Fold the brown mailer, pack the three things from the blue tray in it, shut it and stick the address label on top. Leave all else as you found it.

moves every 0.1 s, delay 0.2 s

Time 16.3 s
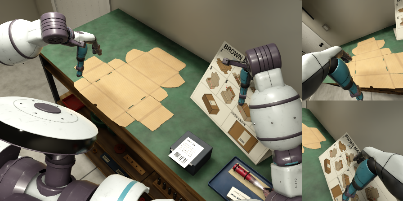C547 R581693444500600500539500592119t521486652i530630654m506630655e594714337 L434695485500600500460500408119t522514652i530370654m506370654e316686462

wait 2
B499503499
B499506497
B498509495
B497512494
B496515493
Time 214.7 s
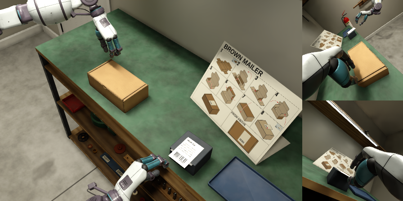C547 R501730385573547549539412526031t521532654i530584655m506584654e440665256 L448718530504600501432502573031t521467653i530417654m506416654e327672516

L501501501
R500500500
hold
hold
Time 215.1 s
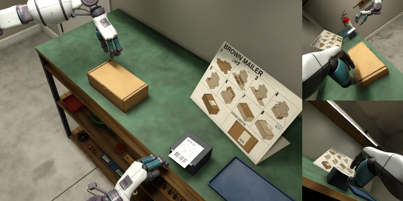C547 R501730385573547549539412526031t521532654i530584655m506584654e440665256 L449718530504600501432502573031t521468653i530417654m506416654e327672516

hold
R513508508
R524514516
R526512519e507520517
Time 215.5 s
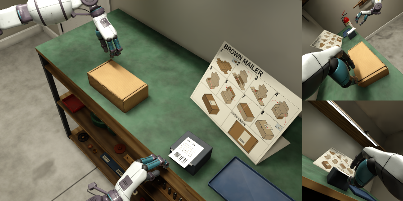C547 R502730385573547549539412526031t521532654i530584655m506584654e440665256 L449718530504600501432502573031t521467653i530417654m506416654e327672516

R524506517
R522502515
R519501513
R512499508
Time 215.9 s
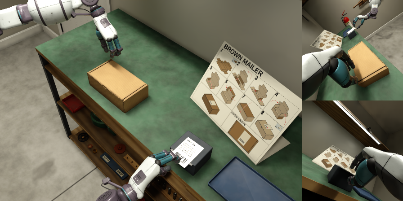C547 R513735393573547549539412526031t521532654i530584655m506584654e443673262 L449718531504600501432502573031t521468653i530417654m506416654e327672516

R504500503
hold
Rt500503500i500498500m500498500
Rt500506500i500494500m500495500
Rt500506500
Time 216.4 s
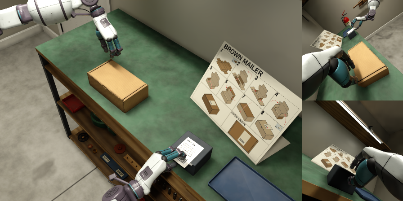C547 R517735395573547549539412526031t521532654i530584655m506584654e444676265 L449718530504600501432502573031t521468653i530417654m506416654e327672516

Rt500505500i500494500m500495500
Rt500505500i500494500m500495500
Rt500505500i500494500m500495500
Rt500505500i500494500m500495500
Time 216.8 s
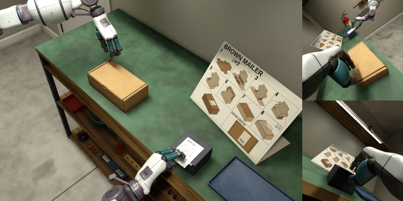C547 R517735395573547549539412526019t521539654i530578655m506579654e444676265 L449718530504600501432502573031t521468653i530417654m506416654e327672516

Rt500505500i500494500m500495500
Rt500505500i500494500m500495500
Rt500505500i500493500m500495500
Rt500506500i500498500m500495500
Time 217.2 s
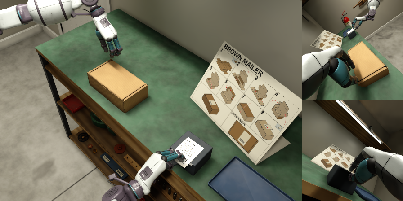C547 R517735395573547549539412526007t521544654i530571655m506573655e444676265 L449718530504600501432502573031t521468653i530417654m506416654e327672516

Rt500504499i499497499m500498500
Rt500506498i499494498
Rt501509496i499491496m500498498
Rt501511496i500490496
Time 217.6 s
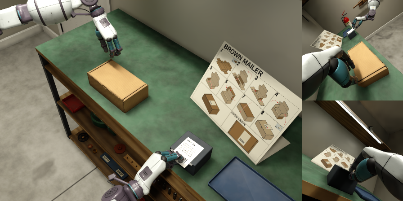C547 R517734395573547549539412526001t521546655i530569656m506568655e444676265 L448718530504600501432502573031t521468653i530417654m506416654e327672516

hold
Ri500491497m500497499
R500501500
R500494500
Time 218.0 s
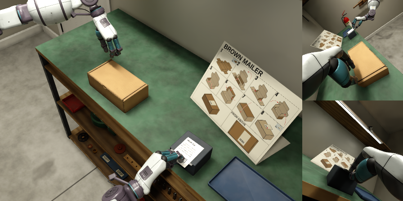C547 R517734395573547549539412526000t521548653i530567655m506568654e444676265 L449718530504600501432502573031t521468653i530417654m506416654e327672516

R500486500
R498475498
R495466497
R492460497
